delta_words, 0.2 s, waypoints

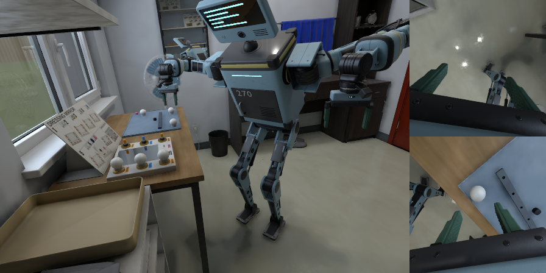R -245 311 1324, -1 100 1, -97 -1 24, 63. L 483 302 725, 1 100 0, -95 1 32, 110. Base. Camera 474, -3 39 92, 100 9 0

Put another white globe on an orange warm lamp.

R down 4 ccw 1 L left 1 tipaway 0 B500500500
